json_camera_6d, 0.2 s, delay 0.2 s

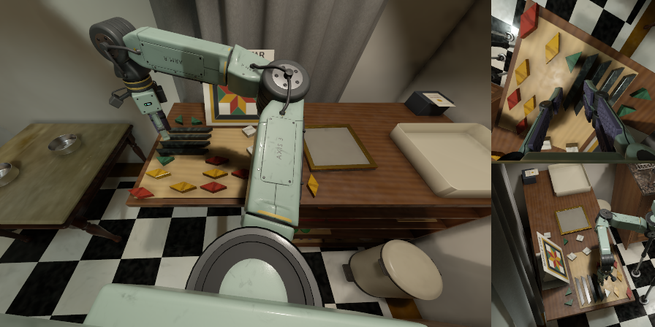R -270 -108 539, 0 62 78, -45 -70 56, 36. Base. Camera 1302, 0 -61 -79
{"arm": {"position": [-0.270, -0.108, 0.539], "rotation": [-0.893, 0.353, -0.278, -0.450, -0.698, 0.557], "gripper": 0.036}, "base": [0.000, 0.000, 0.000]}

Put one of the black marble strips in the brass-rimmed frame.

{"arm": {"position": [-0.270, -0.118, 0.622], "rotation": [-0.999, 0.036, -0.022, -0.042, -0.786, 0.617], "gripper": 0.030}, "base": [0.000, 0.000, 0.000]}
